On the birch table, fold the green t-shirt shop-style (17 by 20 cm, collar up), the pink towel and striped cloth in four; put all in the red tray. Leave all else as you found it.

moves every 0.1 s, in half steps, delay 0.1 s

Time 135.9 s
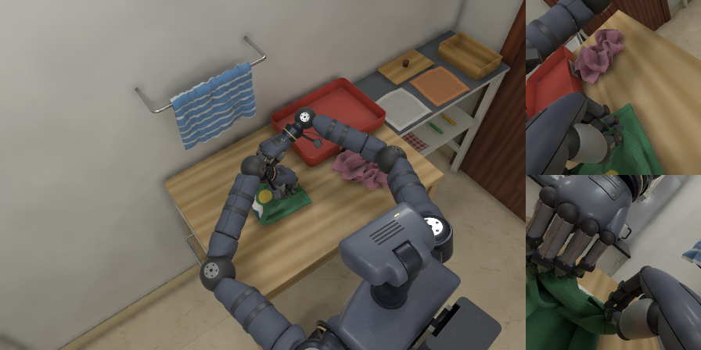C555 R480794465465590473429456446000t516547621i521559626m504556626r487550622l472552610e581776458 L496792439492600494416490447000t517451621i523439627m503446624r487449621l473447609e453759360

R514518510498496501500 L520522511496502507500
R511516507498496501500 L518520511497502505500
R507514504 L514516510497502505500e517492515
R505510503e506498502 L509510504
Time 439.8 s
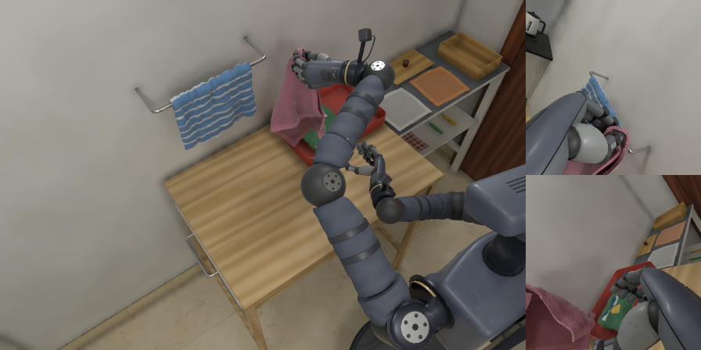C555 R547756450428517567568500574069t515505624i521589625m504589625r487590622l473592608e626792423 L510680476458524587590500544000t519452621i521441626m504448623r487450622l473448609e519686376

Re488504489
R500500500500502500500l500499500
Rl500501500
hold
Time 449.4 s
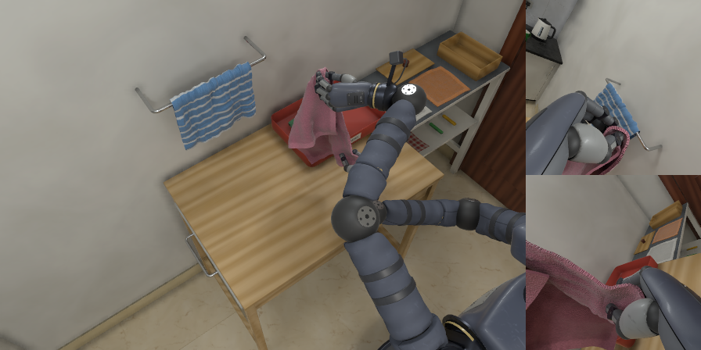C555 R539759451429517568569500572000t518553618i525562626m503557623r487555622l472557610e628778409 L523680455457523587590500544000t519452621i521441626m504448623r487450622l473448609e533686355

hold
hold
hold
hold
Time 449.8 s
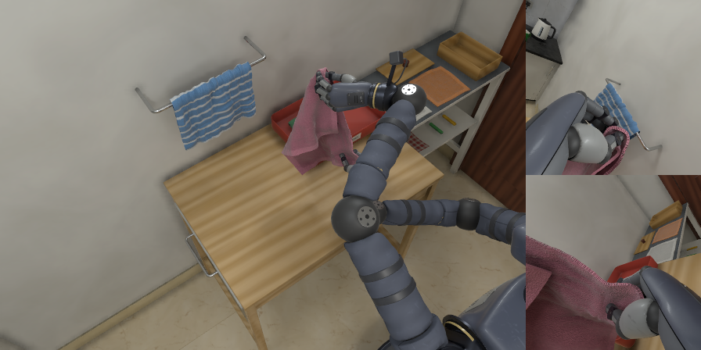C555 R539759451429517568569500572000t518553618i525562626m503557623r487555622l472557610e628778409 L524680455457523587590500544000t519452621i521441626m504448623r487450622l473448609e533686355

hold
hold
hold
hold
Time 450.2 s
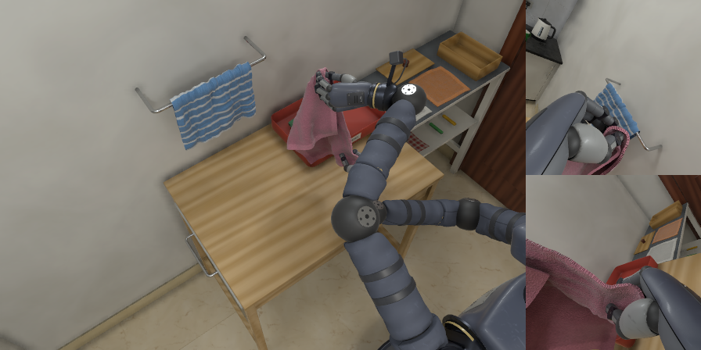C555 R539759451429517568569500572000t518553618i525562626m503557623r487555622l472557610e628778409 L524680455457523587590500544000t519452621i521441626m504448623r487450622l473448609e533686355

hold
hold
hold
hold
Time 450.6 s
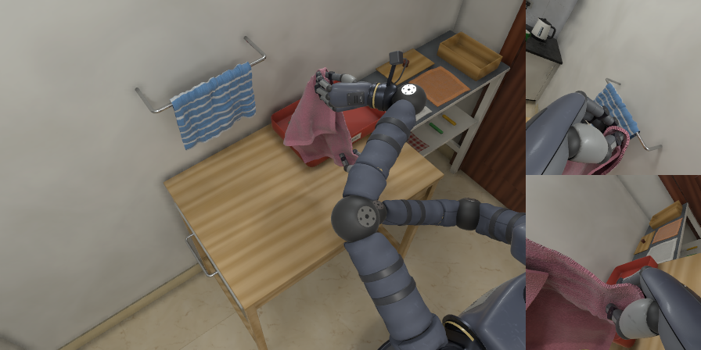C555 R539759451429517568569500572000t518553618i525562626m503557623r487555622l472557610e628778409 L524680455457523587590500544000t519452621i521441626m504448623r487450622l473448609e533686355

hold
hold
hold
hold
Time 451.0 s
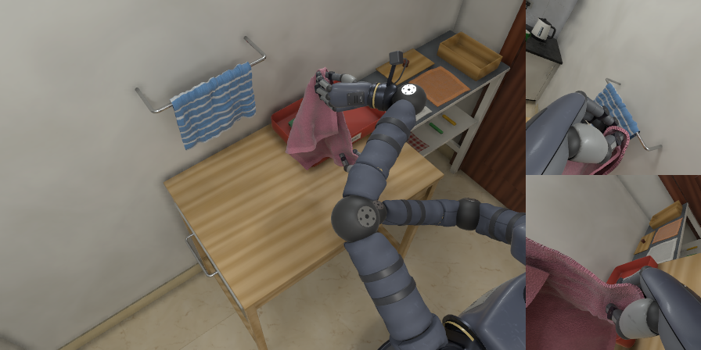C555 R539759451429517568569500572000t518553618i525562626m503557623r487555622l472557610e628778409 L524680455457523587590500544000t519452621i521441626m504448623r487450622l473448609e533686355

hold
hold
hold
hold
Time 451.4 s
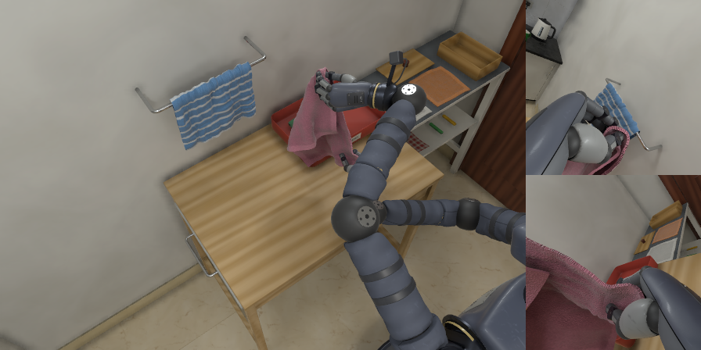C555 R539759451429517568569500572000t518553618i525562626m503557623r487555622l472557610e628778409 L524680455457523587590500544000t519452621i521441626m504448623r487450622l473448609e533686355

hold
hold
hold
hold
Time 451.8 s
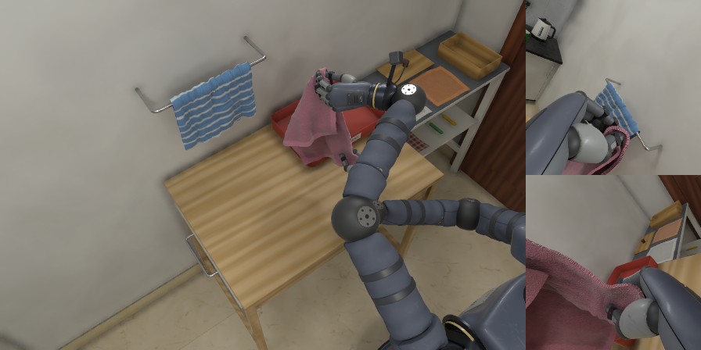C555 R539759451429517568569500572000t518553618i525562626m503557623r487555622l472557610e628778409 L524680455457523587590500544000t519452621i521441626m504448623r487450622l473448609e533686355

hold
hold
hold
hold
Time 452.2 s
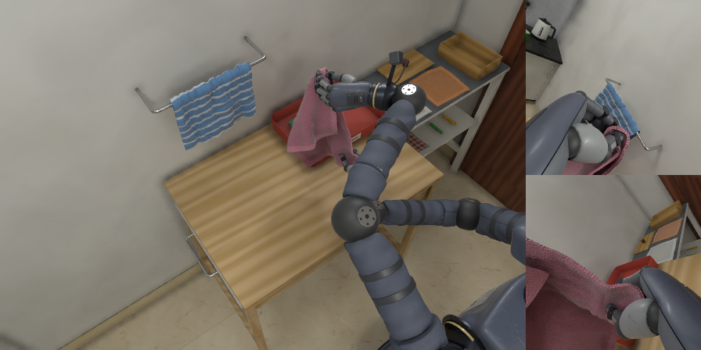C555 R539759451429517568569500572000t518553618i525562626m503557623r487555622l472557610e628778409 L524680455457523587590500544000t519452621i521441626m504448623r487450622l473448609e533686355

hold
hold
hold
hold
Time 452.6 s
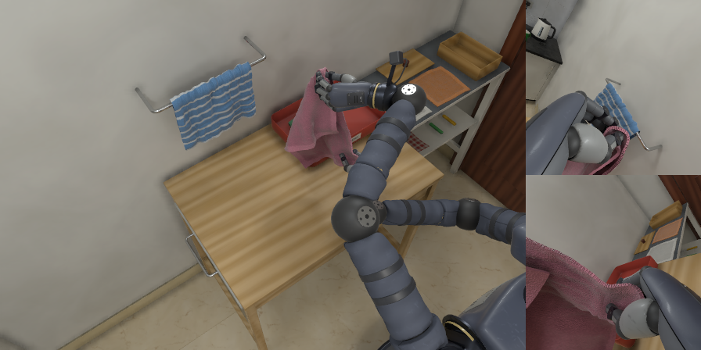C555 R539759451429517568569500572000t518553618i525562626m503557623r487555622l472557610e628778409 L524680455457523587590500544000t519452621i521441626m504448623r487450622l473448609e533686355

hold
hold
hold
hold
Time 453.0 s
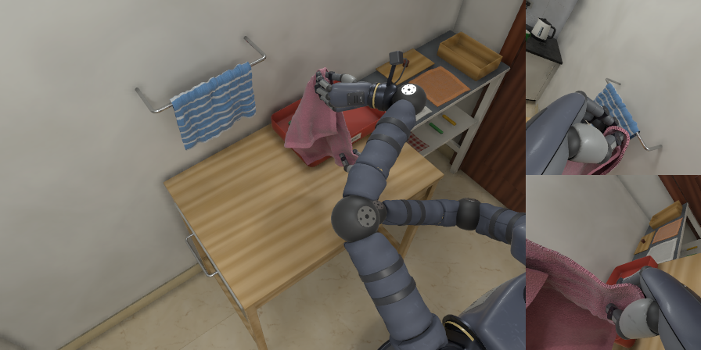C555 R539759451429517568569500572000t518553618i525562626m503557623r487555622l472557610e628778409 L524680455457523587590500544000t519452621i521441626m504448623r487450622l473448609e533686355

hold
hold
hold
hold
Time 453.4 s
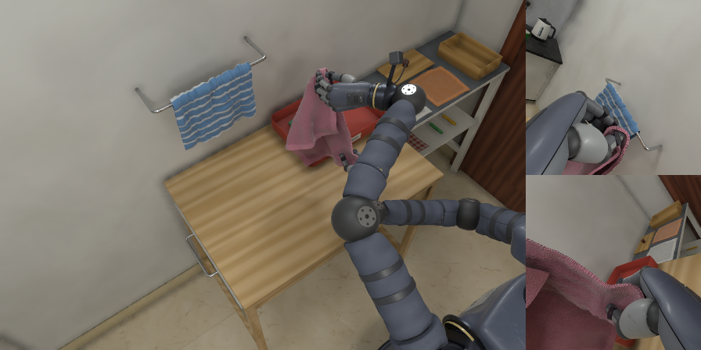C555 R539759451429517568569500572000t518553618i525562626m503557623r487555622l472557610e628778409 L524680455457523587590500544000t519452621i521441626m504448623r487450622l473448609e533686355

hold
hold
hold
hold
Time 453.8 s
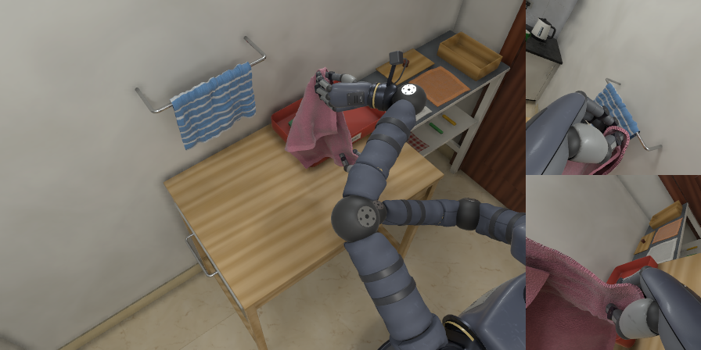C555 R539759451429517568569500572000t518553618i525562626m503557623r487555622l472557610e628778409 L524680455457523587590500544000t519452621i521441626m504448623r487450622l473448609e533686355

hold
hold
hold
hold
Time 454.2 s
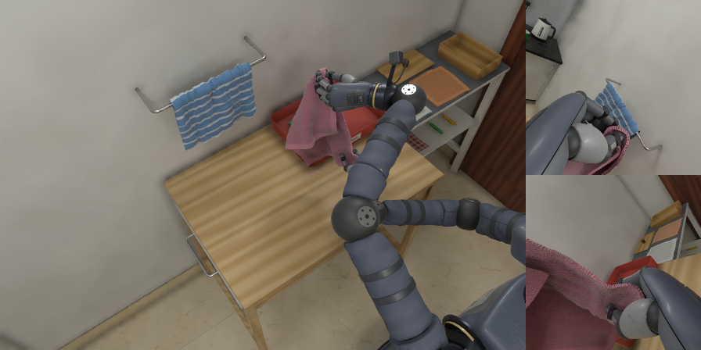C555 R539759451429517568569500572000t518553618i525562626m503557623r487555622l472557610e628778409 L524680455457523587590500544000t519452621i521441626m504448623r487450622l473448609e533686355

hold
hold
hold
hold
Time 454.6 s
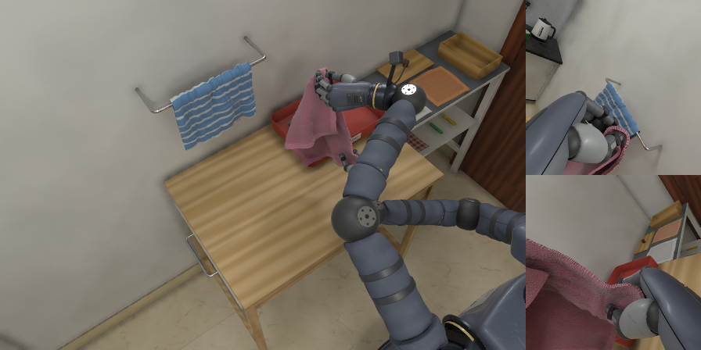C555 R539759451429517568569500572000t518553618i525562626m503557623r487555622l472557610e628778409 L524680455457523587590500544000t519452621i521441626m504448623r487450622l473448609e533686355

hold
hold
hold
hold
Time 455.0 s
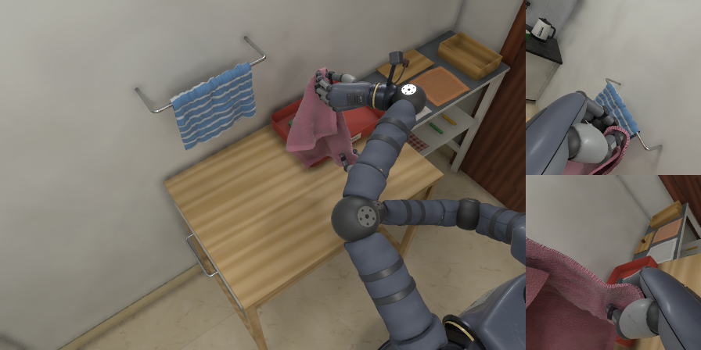C555 R539759451429517568569500572000t518553618i525562626m503557623r487555622l472557610e628778409 L524680455457523587590500544000t519452621i521441626m504448623r487450622l473448609e533686355

R502500501502490501500 L501500498
R504500501502480499500 L499500498500502500500
R509500504502476499500 L497500495498504501500
R511498507504474499500 L496502493498504501500
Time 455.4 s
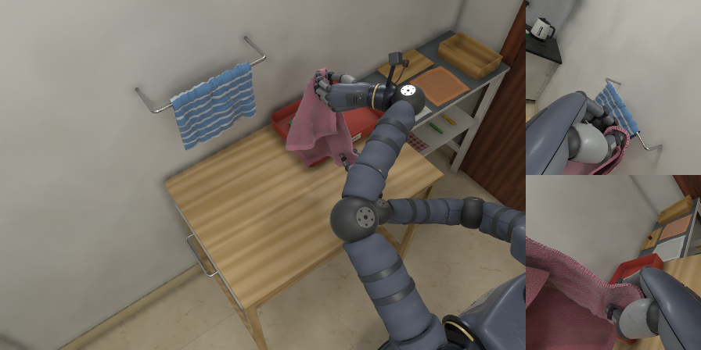C555 R539759451421517558559499581000t518553618i525562626m503556623r487555622l472557610e634779412 L523680454459524588591501542000t519452621i521441626m504448623r487450622l473448609e531686354

R511500507504472501500 L491502487498506501500
R511500505504470501500 L489504487497508503500
R515498506504468501500e569494530 L488504484497508503500
R517498507506466502500e574488532 L488506484495510503500
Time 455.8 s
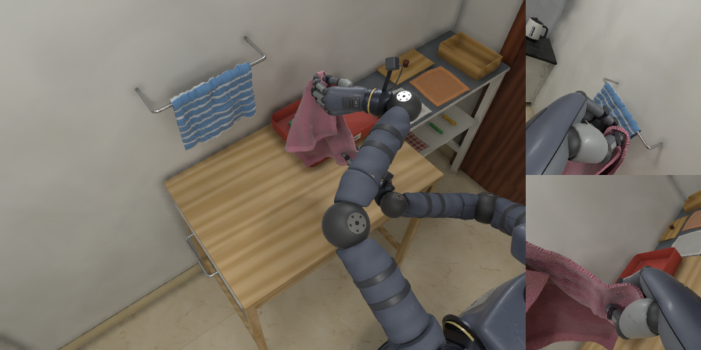C555 R541758451411515542542496591000t518553618i525562626m503556623r487555622l472557610e647779417 L521681452462525589592503538000t519452621i521441626m504448623r487450622l473448609e526686351

R518498509506466502500 L486506482495512505500
R519498507503466503500 L485506479495512505500
R515496506503472503500 L486506482495510503500
R512496503504478501500 L491506485498508501500
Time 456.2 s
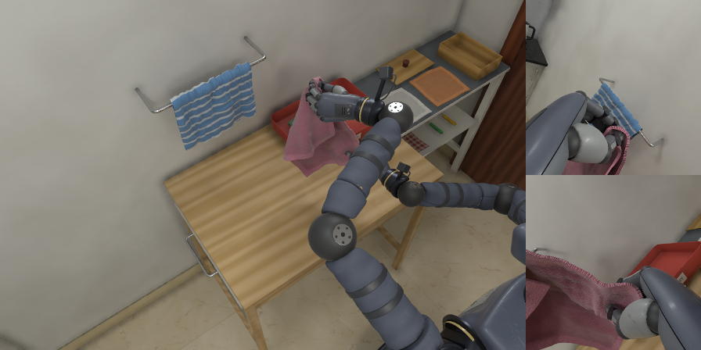C555 R544758452403512521520494598000t518552618i525562626m503556623r487555622l472557610e662777422 L519683448469527591595507530000t519452621i521441626m504448623r487450622l473448609e519686345

R508496502502482501500t502524484e533480515 L493506488498508501500
R502494499501482502500e532428544 L492506490497506503500
R507496504503480503500e540382562 L489506487495508503500
R519498513504474501500e554392547 L485510479495512505500
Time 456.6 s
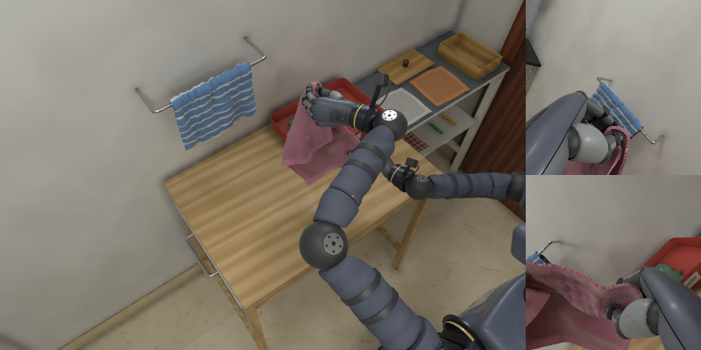C555 R545757452401510507507492599000t518552618i525562626m503556623r487555622l472557610e669763430 L517684446474529592596510524000t519452621i521441626m504448623r487450622l473448609e515687340

R523496514504466501500e557436521 L480512472493516504500
R521492508504462501500 L479514470492518506500
R519492505506460502500e543478501 L480516468492520506500e461510444
R517488505505460503500e533482500 L476520467492520506500e462512440
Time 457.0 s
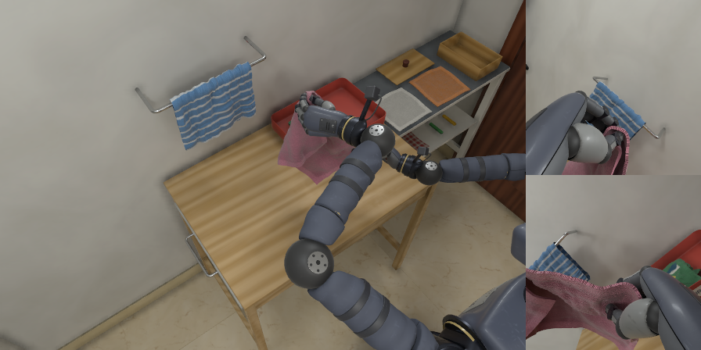C555 R550756453402509482481489597000t518552618i525562626m503556623r487555622l472557610e680753432 L513688440484533593598515511000t519452621i521441626m504448623r487450622l473448609e507689330

R516488502506462502500i495472488e523494498 L474520464492520506500
R515488500506462502500 L475524462490520506500
R513488497506464500500r500499500 L475524460490522506500
R511490497504466499500l500499500 L476526458490522508500
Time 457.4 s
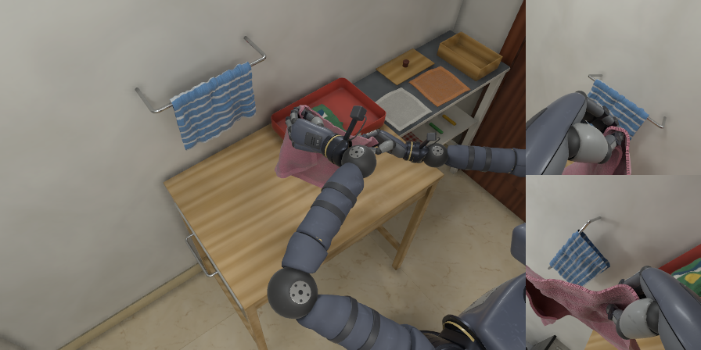C555 R553753452411510456455485588000t517552618i521562626m503556623r487554622l472557610e684756431 L508693432497539592598520495000t519452621i521441626m504448623r487450622l473448609e499693317

R510486494506466500500t504525484e484536490 L476528458492522508500
R508486492506468500500 L474530456492522506500
R507484487506470500500 L473530454490522506500
R506482485506474500500 L473532454490522508500e484528426
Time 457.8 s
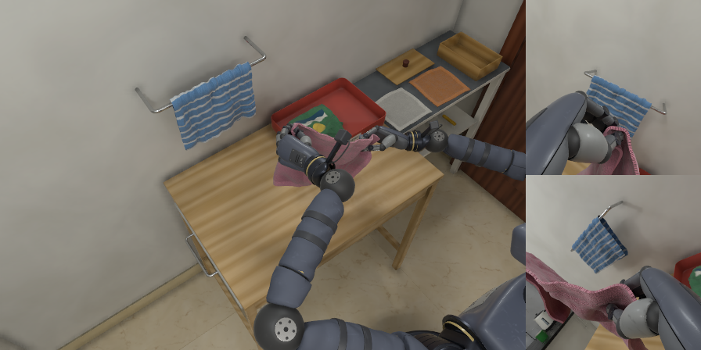C555 R556751450423513437436482575000t517553619i520563626m503556623r487554622l472556610e680761429 L503699423509545589595524478000t519451621i521441626m504448623r487450622l473448609e493701302

R505482483507476498500i499471488e481498503 L475534452490522508500
R503482482507480496500e482496504 L476532450490522506500
R499482479507482496500m502493497 L476532450492522506500
R498482477509486496500t503526483i497471487r500499500 L473534452492522508500
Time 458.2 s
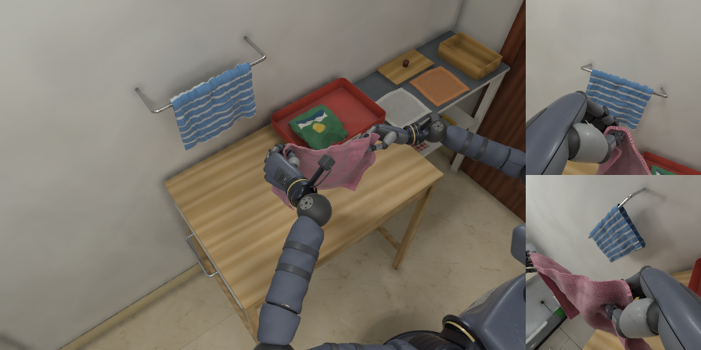C555 R557747446434518427425480563000t518552619i523562627m504556623r487554622l472556610e676760430 L498707413520551583589527462000t519451621i521441626m504449623r487450622l473448609e491707287

R498482475510488494500l500499500 L473538452490520508500
R499482473510492492500 L476536450490520506500
R497482472510496492500m500492497 L478536451492520506500
R495482472513502491500 L479534453492520506500
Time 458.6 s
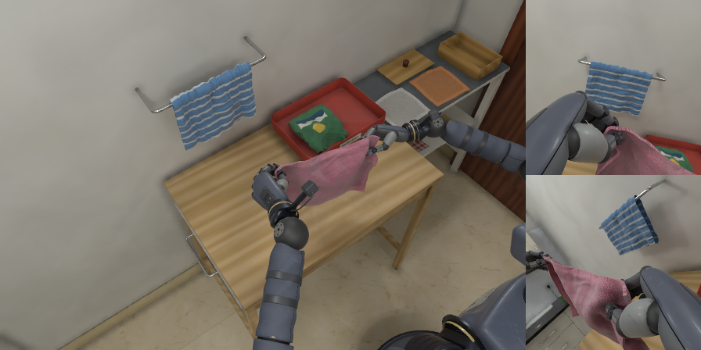C555 R556743439440528425420479557000t518552619i522562627m504556623r487553622l472555610e676755432 L492716401531558575579528446000t519451621i521441626m504449623r487450622l473448609e492715274

R494482469513504491500 L479534453492520508500
R494482469513508489500 L479534455492518506500
R494482469514512487500i497470487 L480536458492518506500
R492482469516514488500 L484534459492518506500
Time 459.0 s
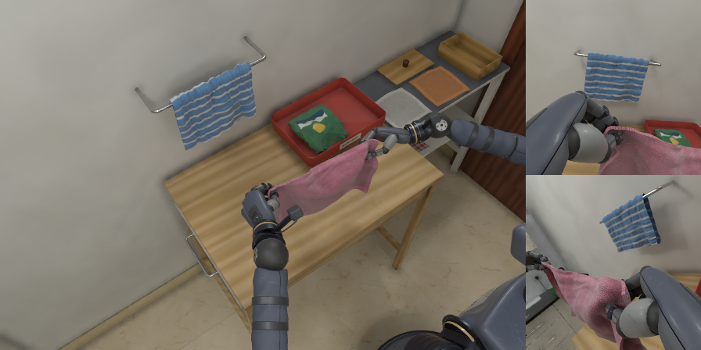C555 R554740433438540433423481560000t518552619i522562627m504556624r487553622l472555610e679745434 L488723391537564567570528434000t519451621i521441626m504449623r487450622l473448609e494721266

R492484469516516488500m501492496 L485530461492516506500
R494484469516518488500 L487528463493514504500
R495484472515520490500e506390500 L488526468495514505500
R494486474515520490500e502396494 L489524470495512505500
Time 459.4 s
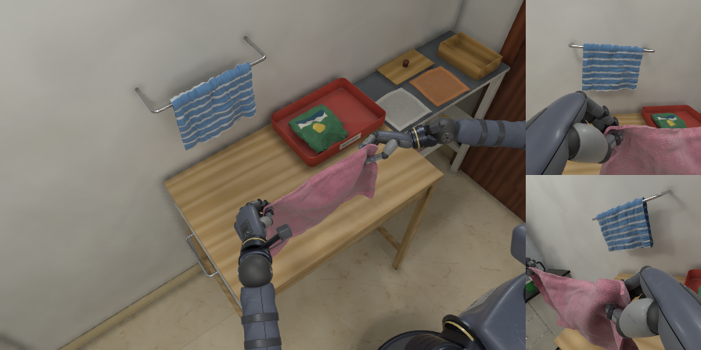C555 R552738428434552445428480567000t518552619i522562627m504556624r487553622l472555610e682725436 L486729384541568561563527427000t519451621i521441626m504449623r487450622l473448609e495725261

R494488476516520488500e493428494 L490522475495510505500
R493490478516520488500e484468498 L492520477495510503500
R492490481516520488500 L492516481495508503500
R493492486515520490500 L496514484497508503500
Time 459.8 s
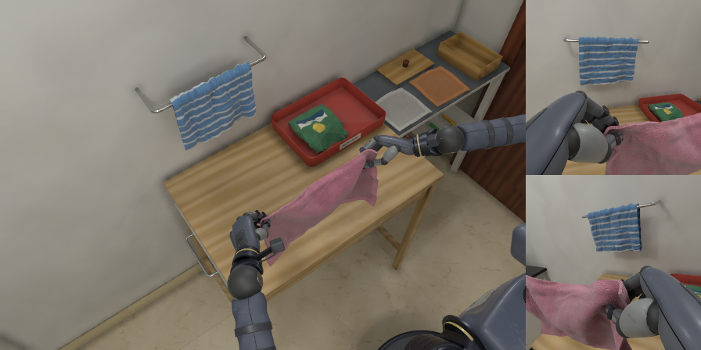C555 R551736424433563461437478574000t518552619i522563627m504556624r487553622l472555610e679715435 L484733379543571556557526422000t519451621i521441626m504449623r487450622l473448609e497727258

R495492488515520490500 L497510489498506501500
R498494491513518489500 L496506491
R498494493513516491500 L498504493499502502500
hold
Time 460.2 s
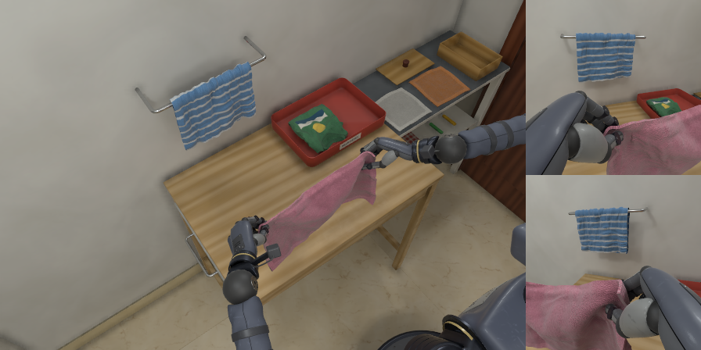C555 R550735423433571477445474579000t518552619i522563627m504556624r487553622l472555610e674712435 L483735377544572554554526420000t519451621i521441626m504449623r487450622l473448609e497727257

hold
R502500501
hold
hold
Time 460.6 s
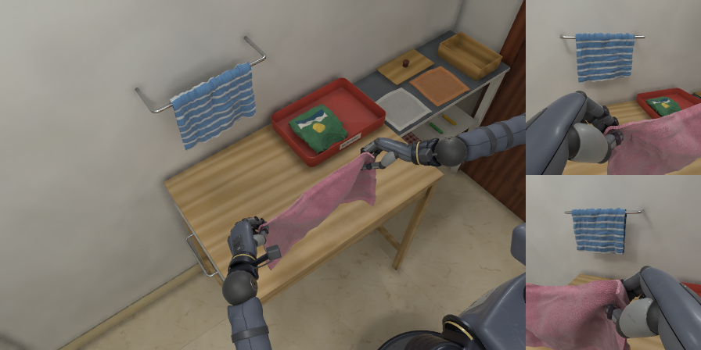C555 R550735423434572478446474580000t518552619i522563627m504556624r487553622l472555610e673712435 L483735377544572554554526420000t519451621i521441626m504449623r487450622l473448609e497727257

hold
hold
hold
hold
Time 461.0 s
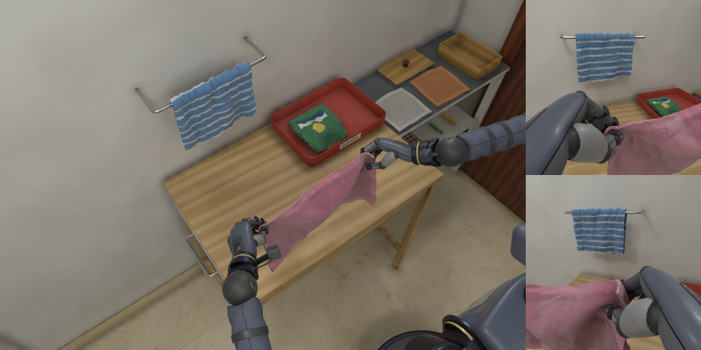C555 R550735422434572478446474580000t518552619i522563627m504556624r487553622l472555610e673712435 L483735377544572554554526420000t519451621i521441626m504449623r487450622l473448609e497727257

hold
hold
hold
hold
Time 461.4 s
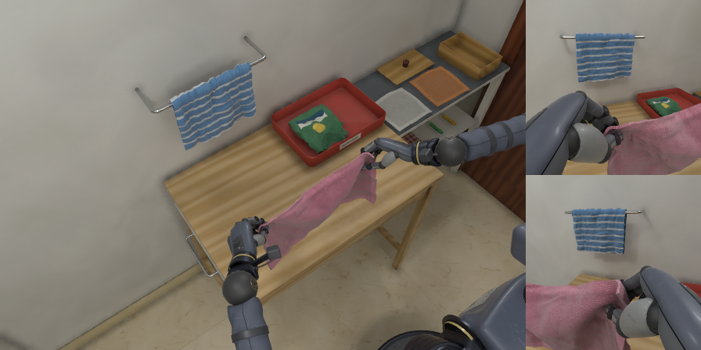C555 R550735422434572478446474580000t518552619i522563627m504556624r487553622l472555610e673712435 L483735377544572554554526420000t519451621i521441626m504449623r487450622l473448609e497727257

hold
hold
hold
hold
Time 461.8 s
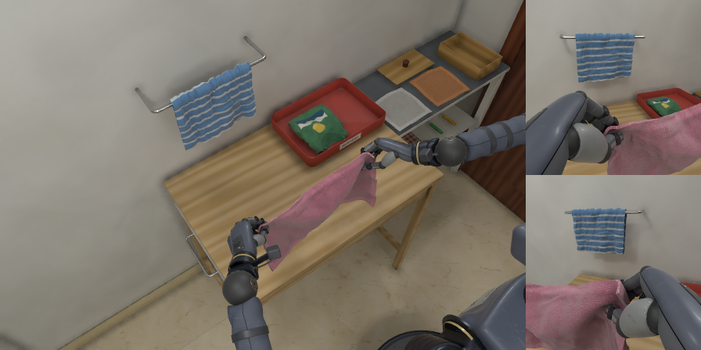C555 R550735422434572478446474580000t518552619i522563627m504556624r487553622l472555610e673712435 L483735377544572554554526420000t519451621i521441626m504449623r487450622l473448609e497727257

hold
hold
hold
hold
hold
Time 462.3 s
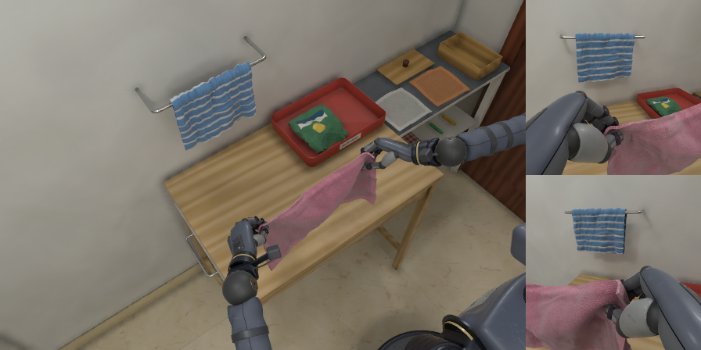C555 R550735422434572478446474580000t518552619i522563627m504556624r487553622l472555610e673712435 L483735377544572554554526420000t519451621i521441626m504449623r487450622l473448609e497727257

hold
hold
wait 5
R502500499 L502500499
R506502491502500501500 L509500490
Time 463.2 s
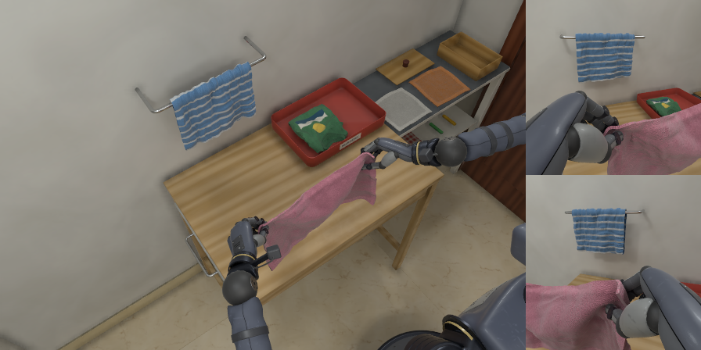C555 R550735422434572478446474580000t518552619i522563627m504556624r487553622l472555610e674712435 L483735377544572554554526420000t519451621i521441626m504449623r487450622l473448609e497727257

R513504481 L516500479504500501500
R517508475503500503500 L519502474
R519508474503500503500 L520504472503500503500
R519508476503500503500e509502498 L520506472503500503500
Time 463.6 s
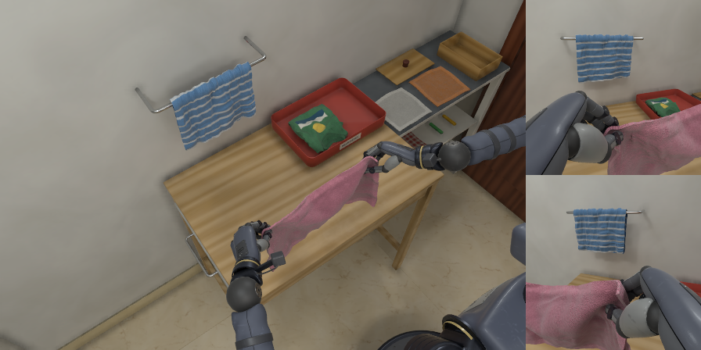C555 R553736418433571480446472579000t518552619i522563627m504556624r487553622l472555610e675714435 L486736373544571555554528421000t519451621i521441626m504449623r487450622l473448609e500731252

R516510477503500503500 L519508474503500503500
R517512475504500501500 L520510472503502503500
R519516474504500501500 L520512472503502503500e521526476
R520518472503500503500 L518514472504500501500
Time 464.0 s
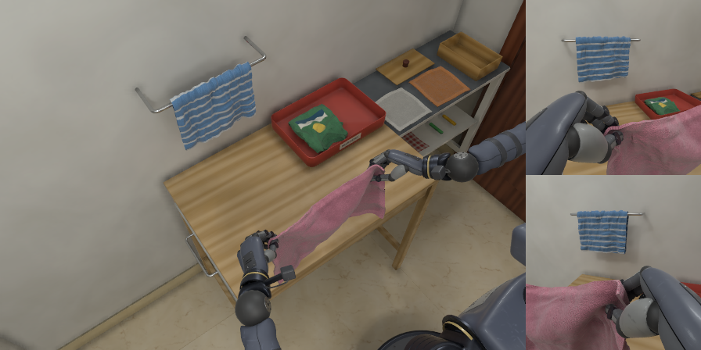C555 R557739413431571482447468578000t518552619i522563627m504556624r487553622l472555610e677716435 L491738366542571557553532422000t519451621i521441626m504449623r487450622l473448609e505735246

R519520474 L519516474504500501500
R517520475501500502500 L518518478
R516524477502500501500 L516520479
R513528483502500501500 L511526482
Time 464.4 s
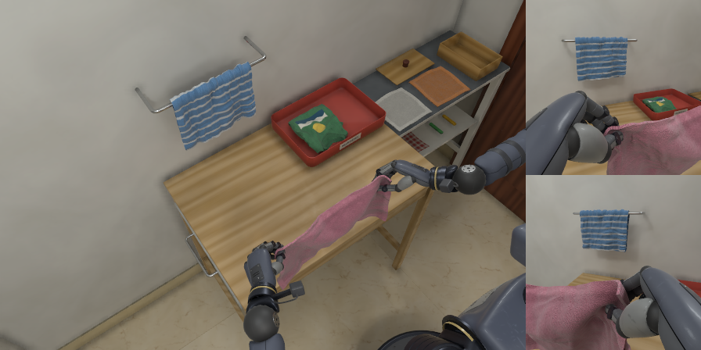C555 R561744407430570483447466578000t518552619i522563627m504556624r487553622l472555610e678720436 L494742361541570558553534422000t519451621i521441626m504449623r487450622l473448609e509740241

R510532486 L510534486
R507540487e496520501 L507542489
R507546489 L507550489
R507554489498500499500 L506560491498500499500e518516488
